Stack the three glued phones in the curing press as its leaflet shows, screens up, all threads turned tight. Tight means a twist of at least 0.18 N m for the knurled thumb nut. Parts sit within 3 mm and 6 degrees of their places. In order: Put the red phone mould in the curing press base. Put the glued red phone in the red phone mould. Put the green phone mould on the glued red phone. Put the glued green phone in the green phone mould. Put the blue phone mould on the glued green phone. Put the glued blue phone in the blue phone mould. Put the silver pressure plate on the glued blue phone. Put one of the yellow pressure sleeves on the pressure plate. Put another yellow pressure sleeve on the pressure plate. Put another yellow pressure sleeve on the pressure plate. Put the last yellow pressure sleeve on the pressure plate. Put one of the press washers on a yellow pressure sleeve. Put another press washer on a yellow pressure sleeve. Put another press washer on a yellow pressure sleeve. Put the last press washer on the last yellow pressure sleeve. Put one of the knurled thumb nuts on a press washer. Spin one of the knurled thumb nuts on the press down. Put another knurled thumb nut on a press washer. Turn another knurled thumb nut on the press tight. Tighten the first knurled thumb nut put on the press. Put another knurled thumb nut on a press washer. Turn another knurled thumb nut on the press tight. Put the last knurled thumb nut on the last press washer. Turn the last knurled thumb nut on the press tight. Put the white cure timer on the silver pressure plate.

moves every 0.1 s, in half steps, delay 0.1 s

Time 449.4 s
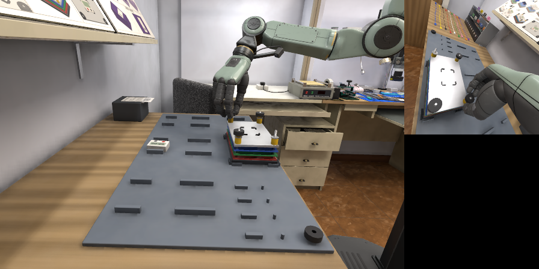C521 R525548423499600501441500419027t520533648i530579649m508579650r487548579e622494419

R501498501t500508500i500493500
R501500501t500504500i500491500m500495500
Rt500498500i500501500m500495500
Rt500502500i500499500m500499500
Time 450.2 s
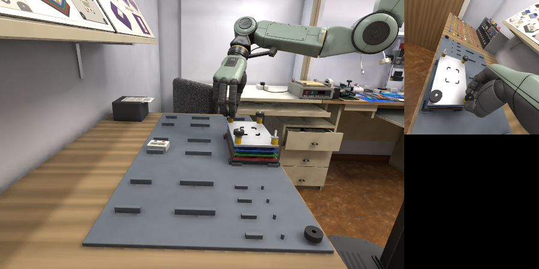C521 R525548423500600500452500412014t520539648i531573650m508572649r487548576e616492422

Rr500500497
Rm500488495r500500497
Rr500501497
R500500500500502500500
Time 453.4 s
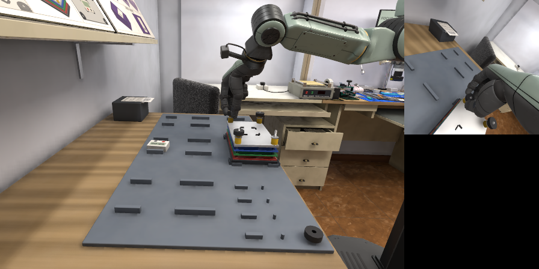C521 R525548423500600500478500597013t518540648i532572650m507571649r487552567e623495405

R499500499501550499500
R499500499500546497500t509533486i496483493m500486494
R499500501499526499500
Rt509532487m500486494
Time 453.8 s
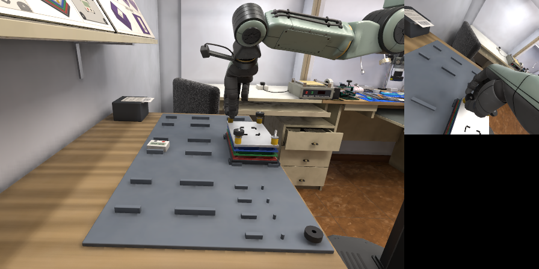C521 R525548422500600500512500599013t518540648i532572650m507572649r487552567e612491403

hold
Rt509531487m500487494
hold
Rt509530489i496484494
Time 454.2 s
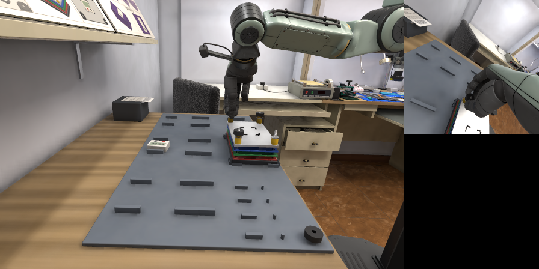C521 R525548423500600500512500599013t519540648i532572650m508572649r487552567e611491403

Rt504515496i498492498m500494498
R500500500t499500500i501500500m499500500
Ri501500500m500501500
Rt500500499i500501500
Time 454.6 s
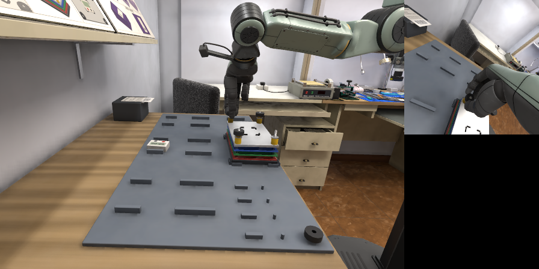C521 R525548423500600500512500599016t518538649i532573650m507573650r487552567e611491403

Rm500501500
R500500500t501499500i499501500m500501500
Rt501495500i499505499m500505500r500499501
Rt501494500i499507499m501507500r500498506
Rt501497500r500497509
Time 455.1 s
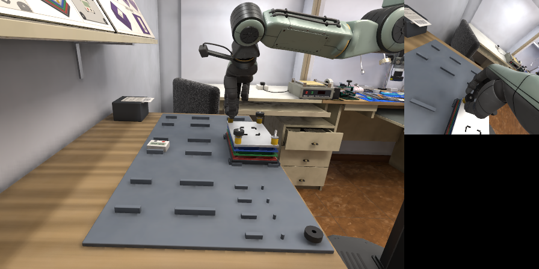C521 R525548423500600500512500599021t519536648i532576650m507575650r487552567e611491403

Ri500501500m501501500r500498509
Ri500499501m500499500r500499506
R500498500r500500504
Rr500500502
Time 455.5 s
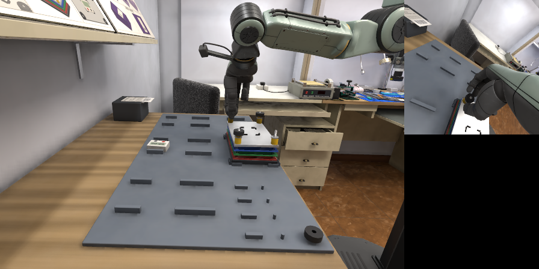C521 R525548423500600500512500599028t519532648i531580650m508580650r487549577e611491403

R500500500
R500502500500492500500
R500502500500476500500
R500500500500452500500
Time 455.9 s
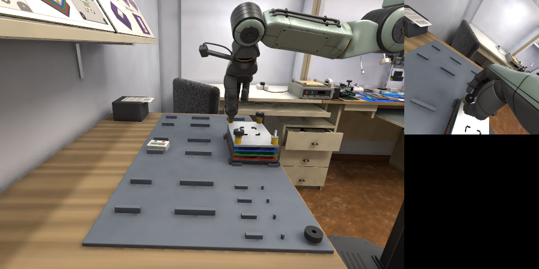C521 R525548423500600500512500599028t519533648i531580650m508579650r487549579e612491403

R501500501500430500500
R503500500499422501500
R503500500499424501500
R501500501499428501500
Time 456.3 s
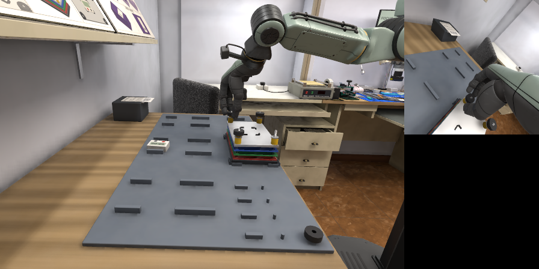C521 R525548423501600500471500596028t519533648i531580650m508579650r487549579e625496405

R500500500500432503500
R500500500500438503500
R501500501499442501500
R500498503499442501500
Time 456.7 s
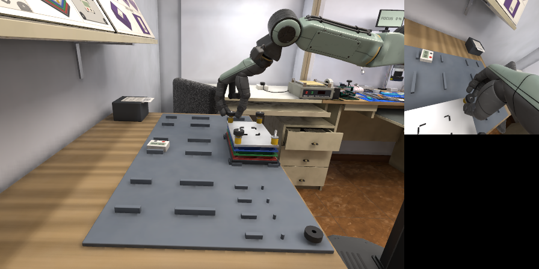C521 R525548423501600500426500567028t519533648i531580650m508579650r487549579e637498408

R499500501499444501500
R499500501499446501500
R500500500500446500500
R500500500500446500500
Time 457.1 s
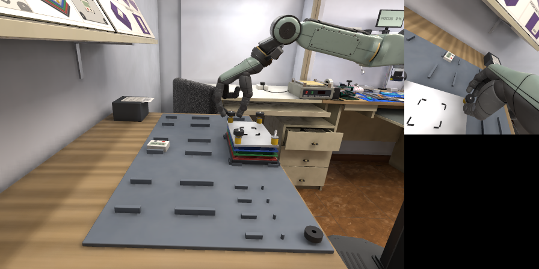C521 R525548423501600500404501530028t519533648i531580650m508579650r487549579e641498409

R499500501499446501500
R500500503499444501500
R501500501500444500500
R500500500500440500500
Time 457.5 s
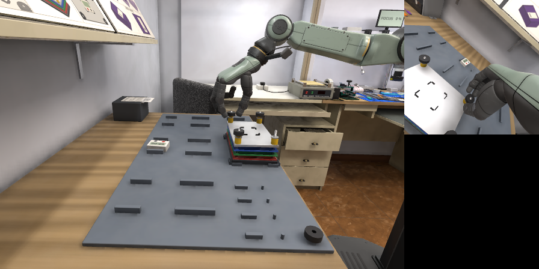C521 R525548423500600500401500488028t519533648i531580650m508579650r487549579e637498412

R499500501499434499500
R499500501499432499500
R499500501499426499500
R499500501501422499500i500498500m500499500
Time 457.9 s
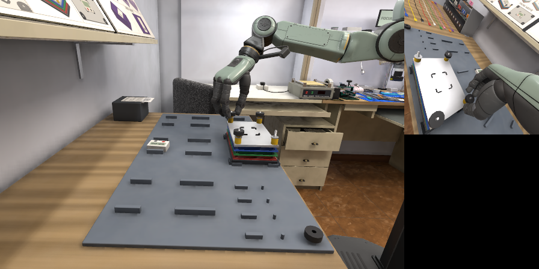C521 R525548423500600500421500438028t519533648i531580650m508579650r487549579e627496417

R500498503500444500500t500503500i500495500m500496500
R501498501499476499500t500507500i500494500m500495500
Rt500510500i500494500m500495500
R501500499t500499500i500494500m500495500
